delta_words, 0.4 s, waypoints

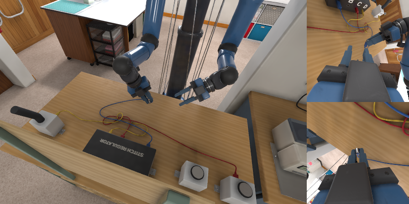R 12 539 462, 49 87 0, -86 48 -20, 13. L 152 491 430, -82 55 -16, -50 -56 66, 36. Base. Camera 632, 5 77 64, 100 -6 0

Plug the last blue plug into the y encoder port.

R right 35 up 14 near 28 tipaway 12 cw 16 tipright 19 close 13 L right 0 tipaway 1 B500500500
